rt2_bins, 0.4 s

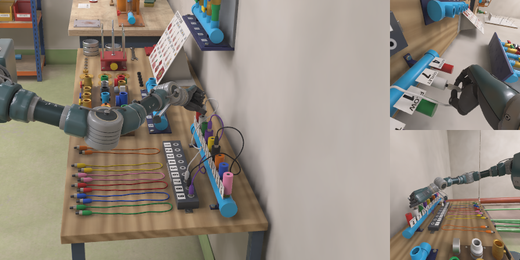R 750 90 159, 86 0 -50, 1 100 0, 1, tips 18 35 106, 18 58 109, 7 45 63, -10 43 56, -22 42 51. Base. Camera 369 -1564 915, 18 88 -44, 98 -18 5

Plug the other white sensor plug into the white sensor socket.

0 124 127 124 128 128 128 255 128 128 128 128 128 128 128 128 128 128 128 128 128 128 128 128 128 128
